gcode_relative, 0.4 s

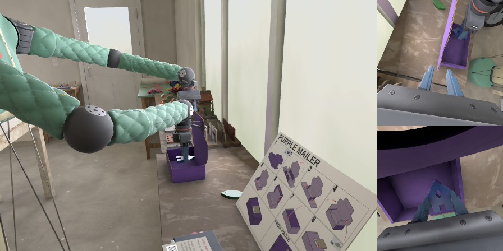R 787 84 88, 0 0 -100, 15 -99 0, 47. L 831 314 217, 7 -50 -86, -99 -16 1, 31. Base. Camera 779 -999 560, 3 96 -29, 100 -4 -4

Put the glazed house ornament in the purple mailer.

T1 G91 G1 X0.3 Y0.4 Z-58.9 A0.0 B0.0 C0.0 S35.9
